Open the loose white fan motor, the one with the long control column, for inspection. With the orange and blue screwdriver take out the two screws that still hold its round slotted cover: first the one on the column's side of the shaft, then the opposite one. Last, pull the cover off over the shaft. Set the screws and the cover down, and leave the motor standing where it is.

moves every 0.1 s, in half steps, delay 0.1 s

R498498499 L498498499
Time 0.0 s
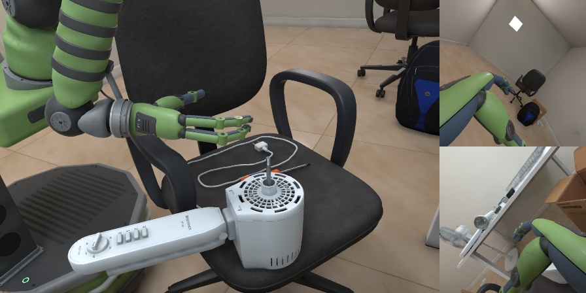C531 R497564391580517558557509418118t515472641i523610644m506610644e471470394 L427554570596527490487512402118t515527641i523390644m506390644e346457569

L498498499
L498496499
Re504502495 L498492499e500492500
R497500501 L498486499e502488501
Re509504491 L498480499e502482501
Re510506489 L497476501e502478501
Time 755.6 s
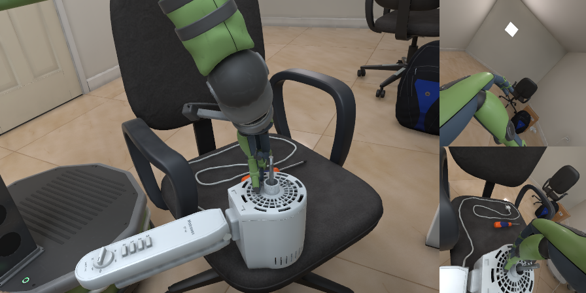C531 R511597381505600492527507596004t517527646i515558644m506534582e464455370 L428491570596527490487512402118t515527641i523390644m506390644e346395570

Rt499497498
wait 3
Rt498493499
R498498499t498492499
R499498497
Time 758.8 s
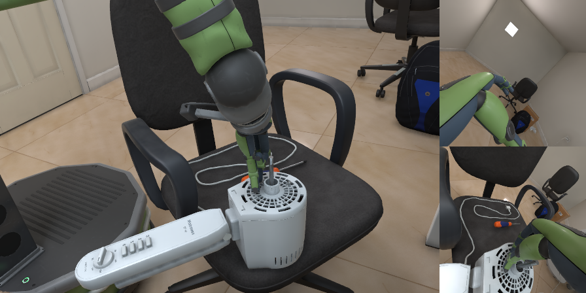C531 R511596380505600492527506596002t517528646i515557643m506534582e463455369 L428491570596527490487512402118t515527641i523390644m506390644e346395570

hold
hold
hold
Ri500497500
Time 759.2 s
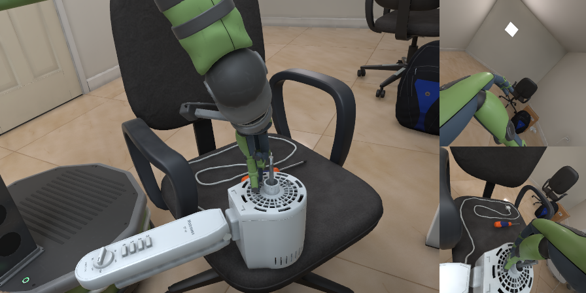C531 R511596380505600492526506596003t517528646i515557643m506534582e463455369 L427491570596527490487512402118t515527641i523390644m506390644e346395570

R498498499
R499498502
R498498504i500496499
R499498506
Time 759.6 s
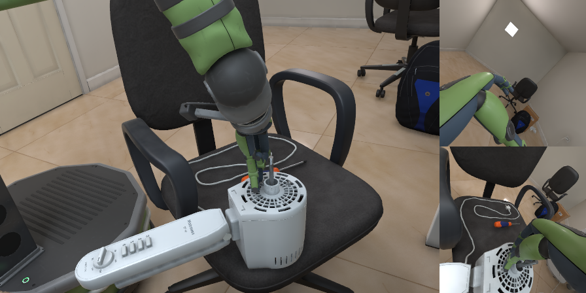C531 R511596380505600492526506596003t517528646i515558644m506534582e463454369 L428491570596527490487512402118t515527641i523390644m506390644e346395570

R499496506
R499494506i500497499
R499488506
R499480506i500501500
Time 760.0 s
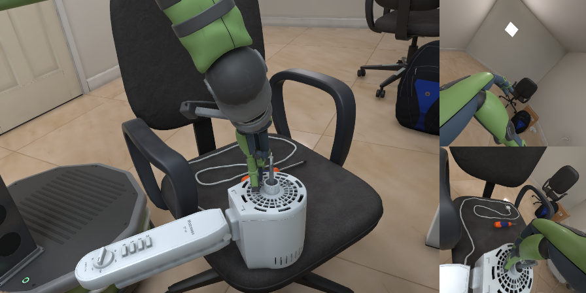C531 R511596380505600492527507596002t517528646i515555643m506534582e463454369 L428491570596527490487512402118t515527641i523390644m506390644e346395570

R500474504i500502501
hold
Ri500501500
R497494501
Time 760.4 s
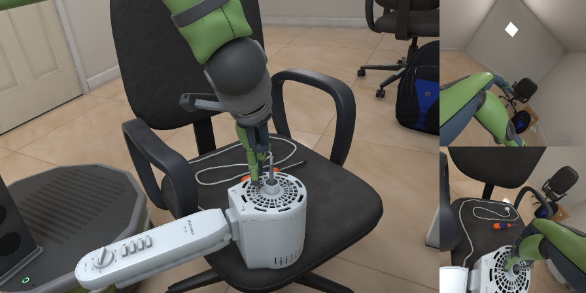C531 R511593381505600492527507596002t517528646i515556644m506534582e463451369 L427491570596527490487512402118t515527641i523390644m506390644e346395570

hold
hold
hold
R495464502
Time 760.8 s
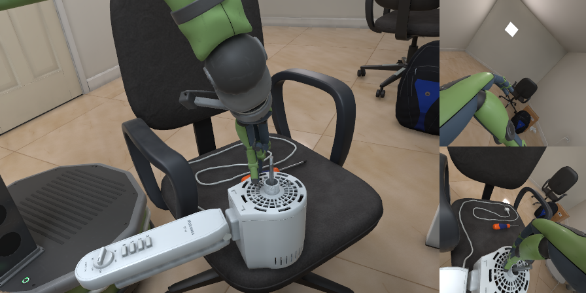C531 R511592381505600492527507596002t517528646i515557644m506534582e463450369 L427491570596527490487512402118t515527641i523390644m506390644e346395570

R488428505
R480392510e484394506
R468378516e476380508
R464380518e475380515
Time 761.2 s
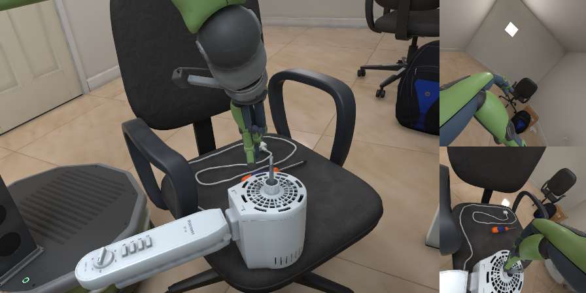C531 R509581382505600491527507596002t517528646i515557644m506534582e462442369 L427491570596527490487512402118t515527641i523390644m506390644e346395570

R464394518
R475428515
hold
R494484504
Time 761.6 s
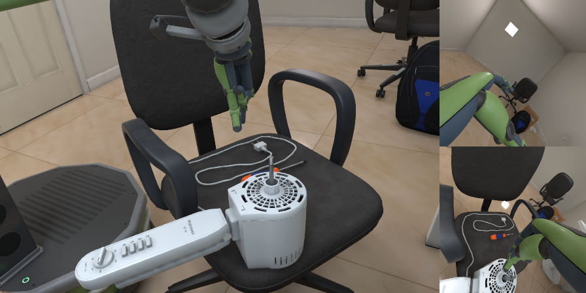C531 R504566385505599491527507596002t517528646i515557644m506534582e458424371 L427491570596527490487512402118t515527641i523390644m506390644e346395570

hold
hold
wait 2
R500500500499504502500
R501502503498510504500
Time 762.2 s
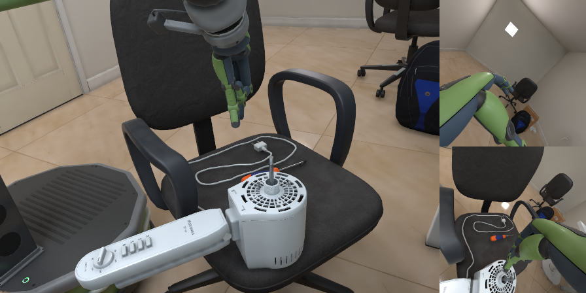C531 R504565385505600492527507596002t517528646i515557644m506534582e457423372 L428491570596527490487512402118t515527641i523390644m506390644e346395570

R503504504499516506500
R504506506497524510500
R506508510497532512500
R509510513497540516500
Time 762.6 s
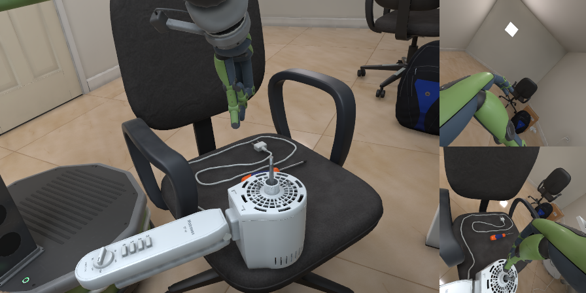C531 R504566385501600491533508594002t517528646i515557644m506534582e458423372 L427491570596527490487512402118t515527641i523390644m506390644e346395570

R509512513496550518500
R511514514497558521500
R512514517496566522500
R511514519496572522500e527502522
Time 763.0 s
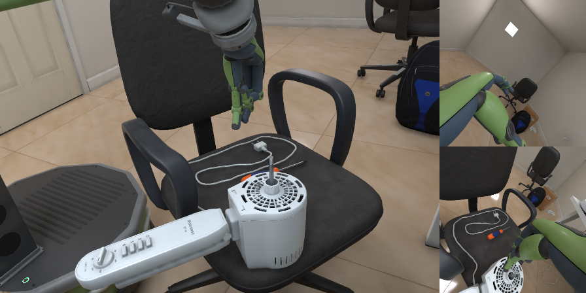C531 R505568387489599490554514583002t517528646i515557644m506534582e462423375 L428491570596527490487512402118t515527641i523390644m506390644e346395570

R511514519493578523500e528502525
R511516519493584523500
R511514519491590522500
R512514517489594522500t499496498
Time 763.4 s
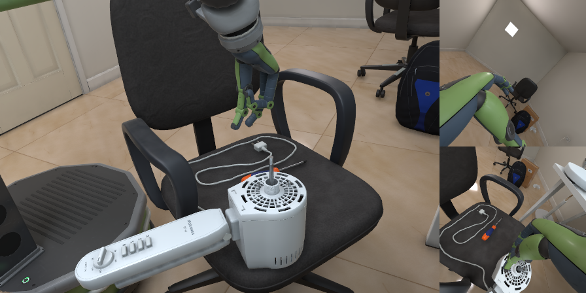C531 R506570390475597494578524558002t517528646i515557644m506534582e467423379 L428491570596527490487512402118t515527641i523390644m506390644e346395570

R510512516489598519500
R509512513488600516500
R506510510487604514500e534498539
R505508504486604511500e536496544
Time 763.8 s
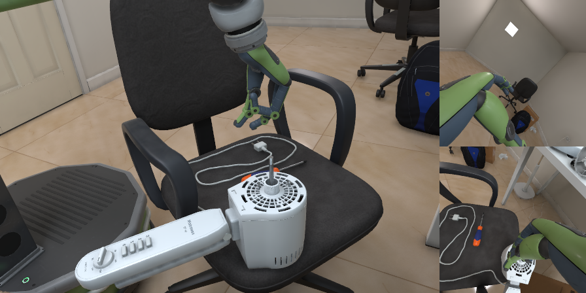C531 R508573394463592507593537505001t517530646i515557644m506534582e472423385 L428491570596527490487512402118t515527641i523390644m506390644e345395570

R504504500483604507500
R502502496480604504500e534496548
R500498491477602502500
R495494487474598498500e532494549
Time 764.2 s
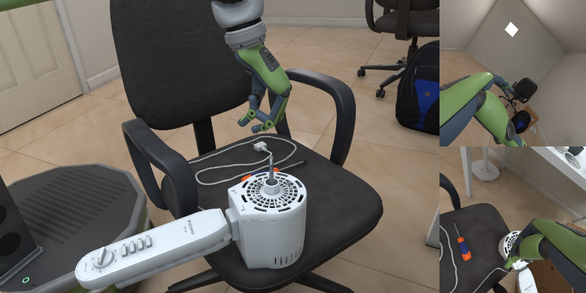C531 R509574395466592521577540451000t517530646i515557644m506534582e477422392 L428491570596527490487512402118t515527641i523390644m506390644e346395570

R493490483473594496500e528494547
R489486481472588493500t498494499e525494544
R487484480471584490500e524494543
R484480479472576489500e521494539
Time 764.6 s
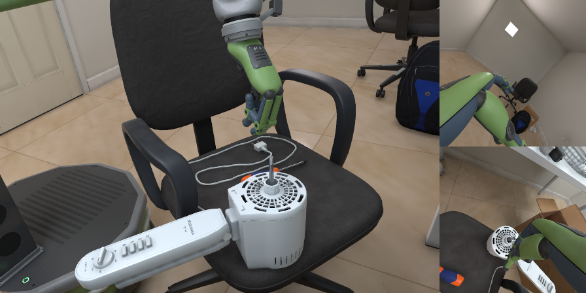C531 R509573393479595523541530414001t517530646i515557644m506534582e482421399 L428492570596527490487512402118t515527641i523390644m506390644e346395570

R482478478470570488500e519496538
R482476478472562489500e516496532
R483476480475556488500e513496529
R484478483477548489500e512498526
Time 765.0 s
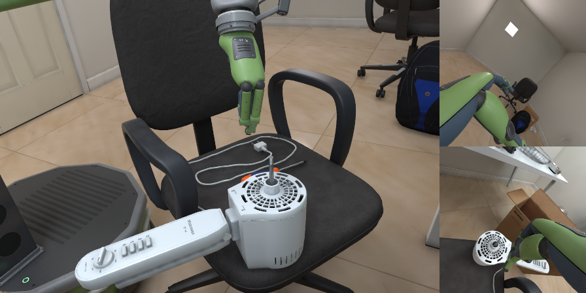C531 R508571389493599513505514401002t517528646i515557644m506534582e485420405 L428492570596527490487512402118t515527641i523390644m506390644e346395570

R485480486478540489500e511498523
R486482489482530491500e509502518
R489484490486522493500e506498514
R492488494491516496500
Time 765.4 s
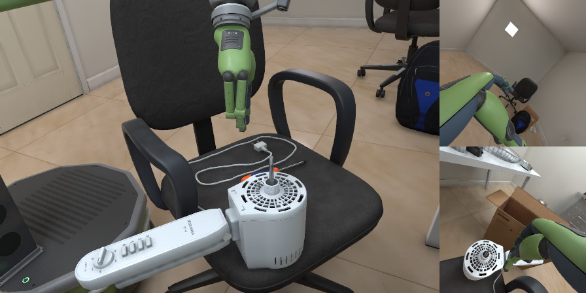C531 R506568386501600502481502402002t517528646i515557644m506534582e486419408 L428491570596527490487512402118t515527641i523390644m506390644e346395570

R494492495
hold
hold
hold
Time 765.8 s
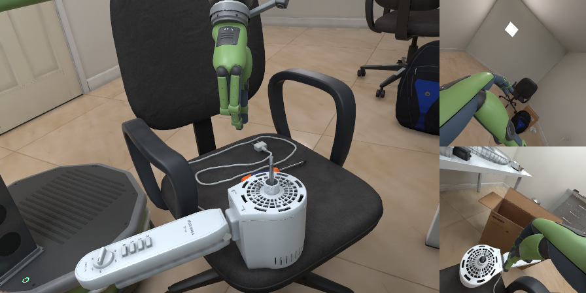C531 R505566385503600498474499403002t517528646i515557644m506534582e487419410 L428491570596527490487512402118t515527641i523390644m506390644e346395570

R504524497500496500500
R509550495500494500500
R514580494500492500500
R517596493500492500500t499496499
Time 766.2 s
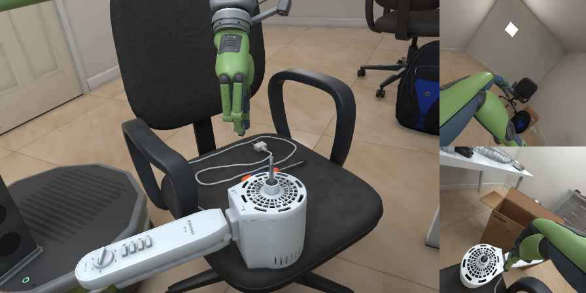C531 R506571384503600498476499403002t517528646i515557644m506534582e488422409 L427491570596527490487512402118t515527641i523390644m506390644e346395570

R520598492
R518592491
R515576492e512578493
R512560493
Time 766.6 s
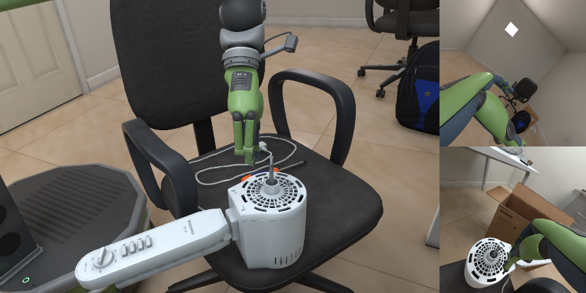C531 R510586383503600498479499402002t517528646i515557644m506534582e492437409 L428491570596527490487512402118t515527641i523390644m506390644e346395570

R507538495
hold
hold
hold
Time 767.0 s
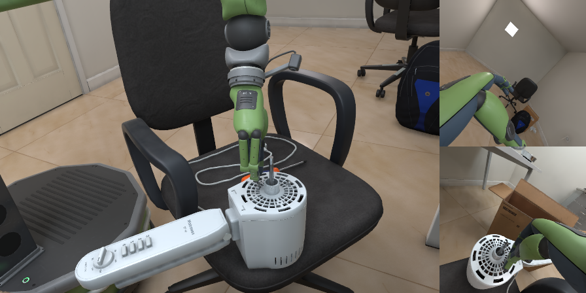C531 R511593382503600498479499402002t517528646i515557644m506534582e493445408 L428491570596527490487512402118t515527641i523390644m506390644e345395570

hold
R500504500
R502510501
R502514501
R499514502
R498512499
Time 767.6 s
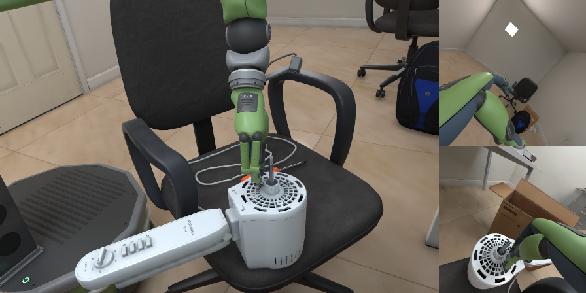C531 R511594383503600498479499402002t517528646i515557644m506534582e493446408 L428491570596527490487512402118t515527641i523390644m506390644e346395570

R498510499
R499508497
R498506499
R498504499
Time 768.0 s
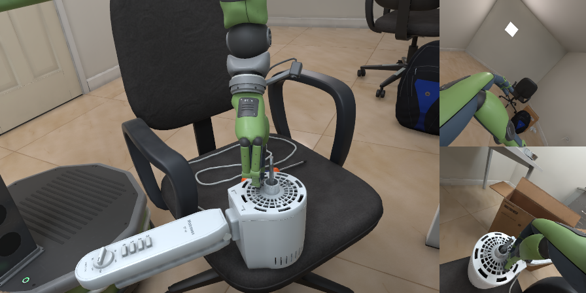C531 R511596383503600498479499402002t517528646i515557644m506534582e494448409 L428491570596527490487512402118t515527641i523390644m506390644e346395570

R498502499
hold
R498500499
hold
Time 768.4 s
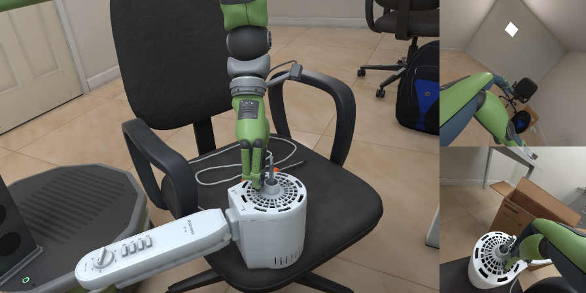C531 R511597382503600498479499402002t517528646i515557644m506534582e494449409 L428491570596527490487512402118t515527641i523390644m506390644e346395570

hold
hold
hold
R496498498
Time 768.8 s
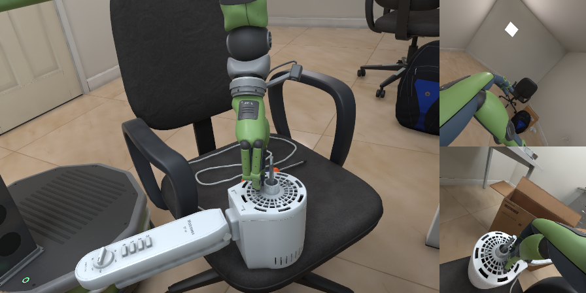C531 R511597382503600498479499402002t517528646i515557644m506534582e494449409 L428491570596527490487512402118t515527641i523390644m506390644e346395570

R496500498
hold
Rt498495499
Rt498494499
hold
Rt498494499
Rt497494499
Rt497493498
hold
R498498499
R498496499t497493498
R497496496t497492498
hold
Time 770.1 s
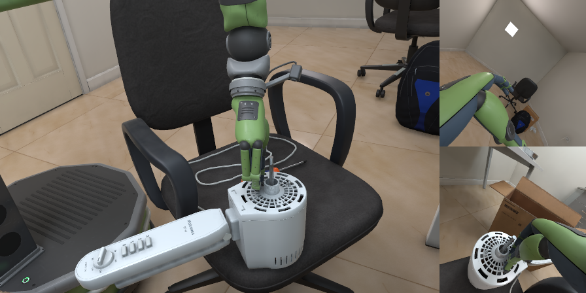C531 R511597382503600498479499402004t515526646i515557644m506534582e494449408 L428491570596527490487512402118t515527641i523390644m506390644e346395570

R498498495t497492498
Rt500496498m500500501
R498498495t501498498
hold
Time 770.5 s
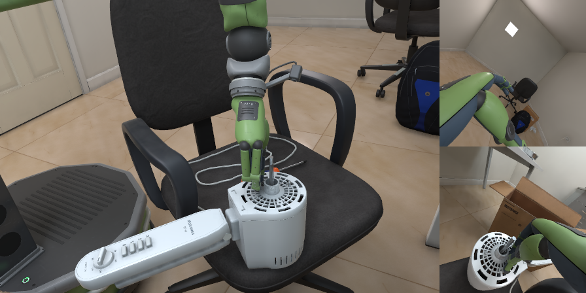C531 R511597382503600498479499402004t515526646i515557644m506534583e493449408 L428491570596527490487512402118t515527641i523390644m506390644e346395570

hold
hold
Rt498494498
Rt497494498
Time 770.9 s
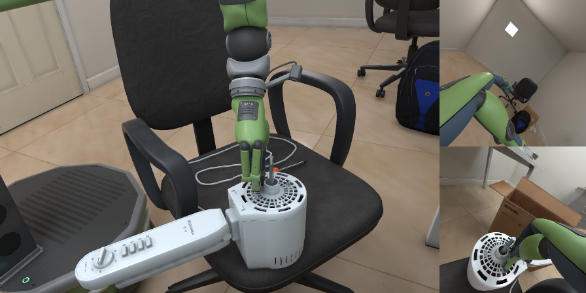C531 R511597382503600498479499402002t517528646i515557644m506534583e493449408 L428491570596527490487512402118t515527641i523390644m506390644e345395570

Rt497493498
R498498499t497493498
R497498501t497493498
Rt497493498
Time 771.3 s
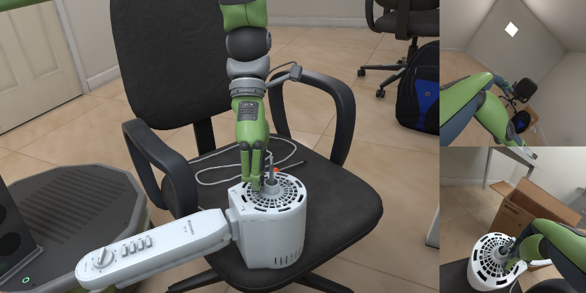C531 R511597381503600498479499402004t516526646i515557644m506534583e493449408 L428491570596527490487512402118t515527641i523390644m506390644e346395570

R498498504t497493498
Rt497492498
R499500502
Rt500496498
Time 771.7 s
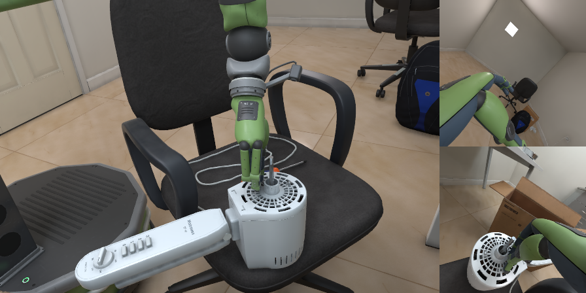C531 R511597382503600498479499402005t515525646i515557644m506534583e493449408 L428491570596527490487512402118t515527641i523390644m506390644e346395570

R498500499t501498498
Rm499501500
R497500496
Rt499494498
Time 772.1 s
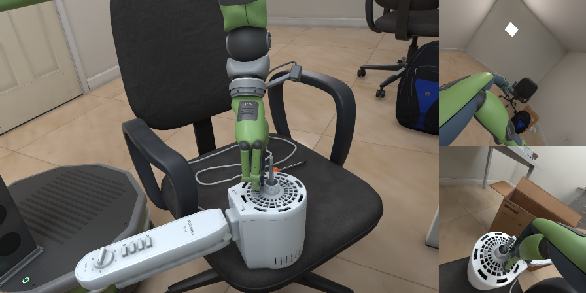C531 R511597382503600498479499402002t516528646i515557644m506534583e494449408 L428491570596527490487512402118t515527641i523390644m506390644e346395570

hold
Rt498493498
Rt498492498
hold
Rt498492498
Rt497492498
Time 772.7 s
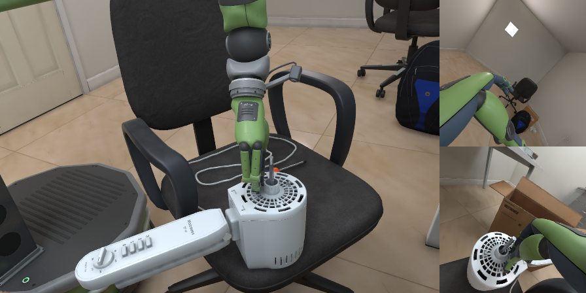C531 R511597382503600498479499402004t516526646i516557644m505534583e493450408 L428491570596527490487512402118t515527641i523390644m506390644e346395570

hold
Rt497493499m499500500
R498498499
R496498498t498493499
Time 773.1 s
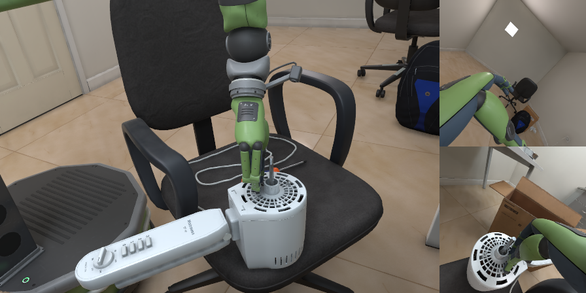C531 R511597381503600498479499402006t515525646i516557644m505534583e493450408 L428491570596527490487512402118t515527641i523390644m506390644e346395570

R496496498
R496496498t499495499i501500500
R497494496t499496499m499500500
Rt499497499
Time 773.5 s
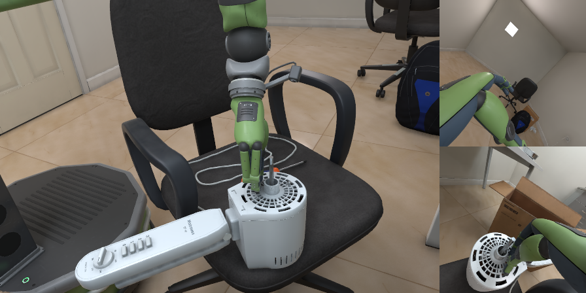C531 R511597381503600498479499402008t514522646i516557644m504534583e493449408 L428491570596527490487512402118t515527641i523390644m506390644e346395570

R498494495t500500499
Rt501501499
R497494496t501501499i501500500m499500500
R497496496t501500500
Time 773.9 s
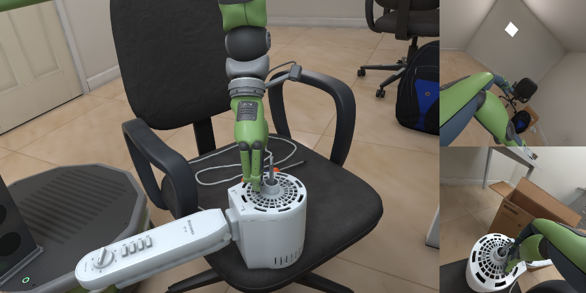C531 R511597381503600498479499402006t514524646i517557644m504534583e493449408 L428491570596527490487512402118t515527641i523390644m506390644e345395570

hold
hold
hold
Rt500501500
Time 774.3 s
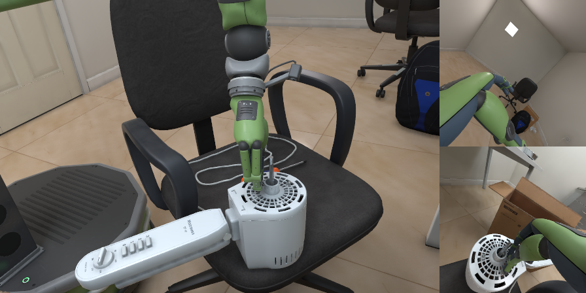C531 R511596380503600498479499402007t515523647i518557644m503534583e493448408 L428491570596527490487512402118t515527641i523390644m506390644e345395570

hold
Rt500502500
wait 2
Rt500503500
Rm499500500
hold
Ri500501500
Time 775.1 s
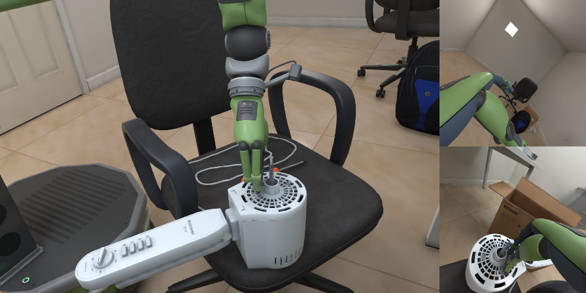C531 R511596380503600498479499402007t515524646i518557644m503534583e493448408 L428491570596527490487512402118t515527641i523390644m506390644e346395570

hold
Rt500503500
Ri501500500
R499498497m499500500
R500498496t501504500
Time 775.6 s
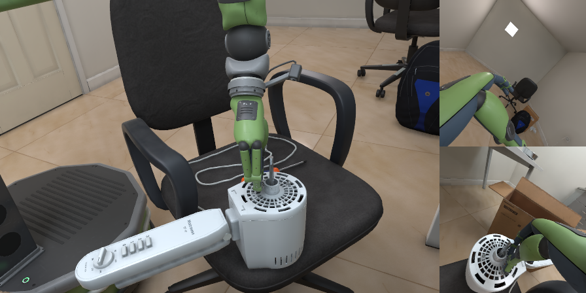C531 R511596380503600498479499402007t514524646i519558644m502534583e493448408 L428491570596527490487512402118t515527641i523390644m506390644e346395570

hold
R500496496
R498496495
hold
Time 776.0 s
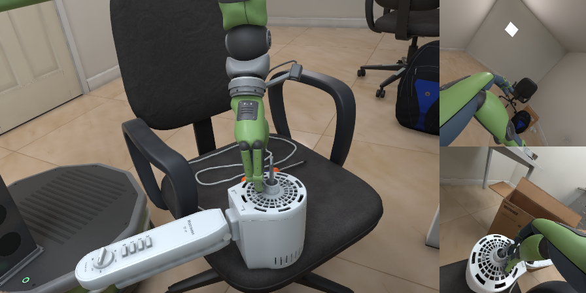C531 R511596380503600498479499402007t515524646i520558644m502534583e493448408 L428491570596527490487512402118t515527641i523390644m506390644e346395570

hold
Rt501500500
Rt500498500
hold
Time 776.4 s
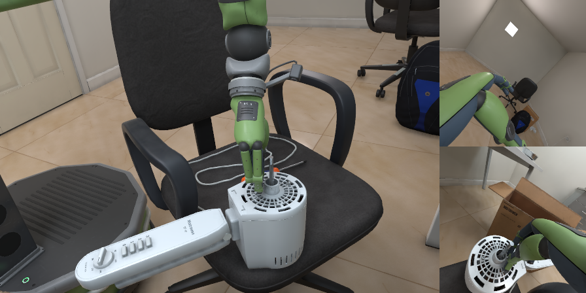C531 R511596379503600498479499402004t515527646i520558644m502534583e493448407 L428491570596527490487512402118t515527641i523390644m506390644e346395570

Rt499498500
hold
hold
hold
R499498502m499500500
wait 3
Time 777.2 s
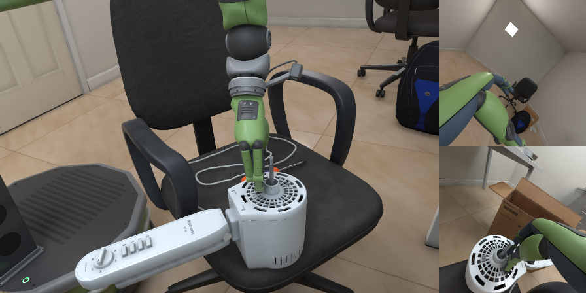C531 R511596380503600498479499402006t515525646i520558644m501534583e493448408 L428491570596527490487512402118t515527641i523390644m506390644e345395570

R498498499i501500500
R497498496
Rm499500501
R495496496
R497496496
hold
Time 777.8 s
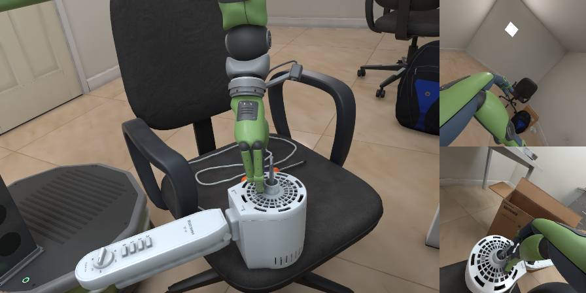C531 R511596379503600498479499402006t515525646i521558644m500534583e493448407 L428491570596527490487512402118t515527641i523390644m506390644e345395570

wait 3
R498500504t500503500i499500500
R499500506t500505500i499498500
R498502508
R499502506t500504500i499497500
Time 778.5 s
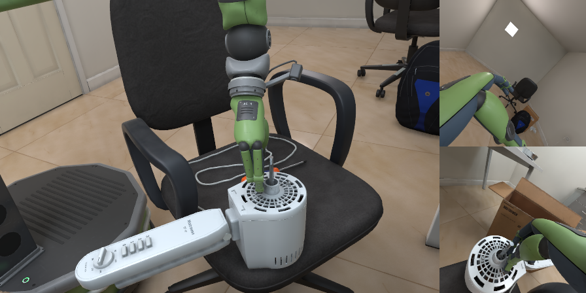C531 R511596380503600498479499402004t515527647i521558644m500534583e493448407 L428491570596527490487512402118t515527641i523390644m506390644e345395570

R499502506i500497500
R500502504
Ri500496499
hold
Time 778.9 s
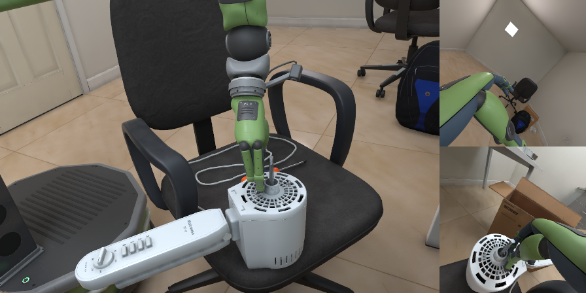C531 R511597381503600498479499402000t515530647i521557645m500533583e493449408 L428491570596527490487512402118t515527641i523390644m506390644e346395570

hold
hold
Rt500499500m499501500
hold
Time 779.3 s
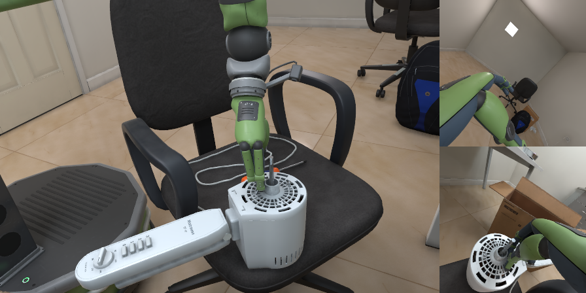C531 R511597381503600498479499402000t515530647i522555644m500533583e493449408 L428491570596527490487512402118t515527641i523390644m506390644e346395570

Rt500502500i500500499
Rt501517499i502487494m500500499
Rt502536495i501471484m500500498
Rt504551486i504463476
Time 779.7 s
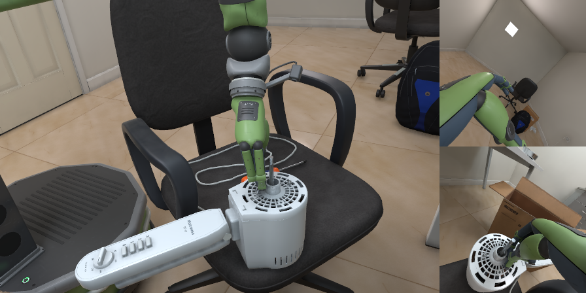C531 R511597381503600498479499402000t516537647i523549641m499534582e493449408 L428491570596527490487512402118t515527641i523390644m506390644e345395570

Rt505541488i507469481m500500498
Rt506531491i509473485m498500498
Rt504488500i506505504m497502505
Rt504488500m496501504
Rm496502504
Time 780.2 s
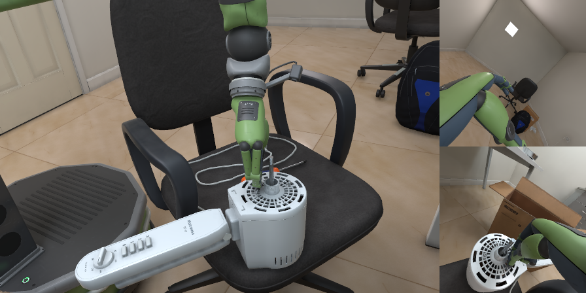C531 R511597381503600498479499402000t510539646i516547640m502531577e493449408 L428491570596527490487512402118t515527641i523390644m506390644e345395570

Rm498502502
Rt499497500i500501500m499502502
Ri499501500
R497496501i498500500
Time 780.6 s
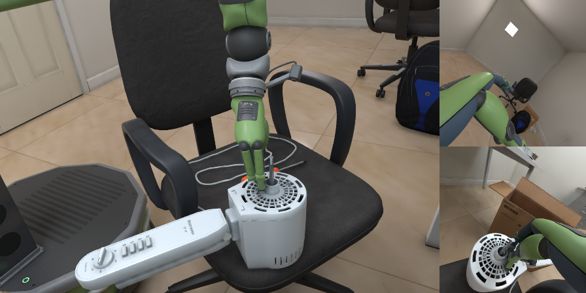C531 R511597381503600498479499402000t515530646i523553644m499532581e493449408 L428491570596527490487512402118t515527641i523390644m506390644e345395570

R496494500t499499500i497499500m499501501
R493488501
R490482502t499500500i501500500
R488474505i502500500
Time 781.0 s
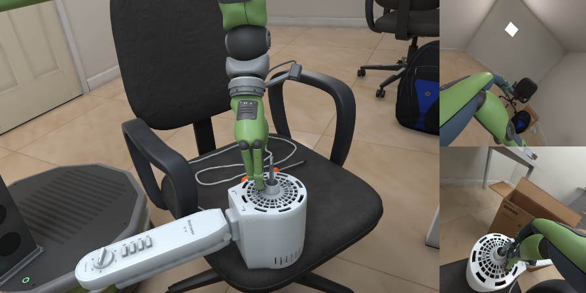C531 R511596381503600498479499402000t514529646i521554644m499532581e493448408 L428491570596527490487512402118t515527641i523390644m506390644e346395570

R487468509
R486464511e495466497
R486466511
R489476508t499500500
